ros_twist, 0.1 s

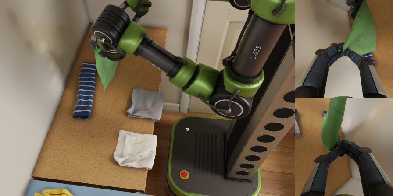R 471 -125 992, 66 46 -60, 72 -14 68, 0, tips 0 -5 145, 12 0 144, -12 6 148. L 491 31 1056, 57 -59 -56, -54 24 -81, 0, tips 0 5 145, 12 -4 147, -12 -5 147. Base. Camera 229 659 1697, 10 -56 -82, -99 -14 -3

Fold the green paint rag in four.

right_twist: {linear: {x: -0.016, y: -0.010, z: -0.045}, angular: {x: 0.18, y: 0.14, z: -0.07}}
right_gripper: {position: 0.000}
right_thumb: {thumb_x: 0.000, thumb_y: 0.000, thumb_z: 0.000}
right_index: {index_x: 0.000, index_y: 0.000, index_z: 0.000}
right_middle: {middle_x: 0.000, middle_y: 0.000, middle_z: 0.000}
left_twist: {linear: {x: 0.010, y: 0.007, z: 0.053}, angular: {x: 0.43, y: -0.26, z: -0.05}}
left_gripper: {position: 0.000}
left_thumb: {thumb_x: 0.000, thumb_y: 0.000, thumb_z: 0.000}
left_index: {index_x: 0.000, index_y: 0.000, index_z: 0.000}
left_middle: {middle_x: 0.000, middle_y: 0.000, middle_z: 0.000}
cmd_vel: {linear: {x: 0.000, y: 0.000}, angular: {z: 0.00}}
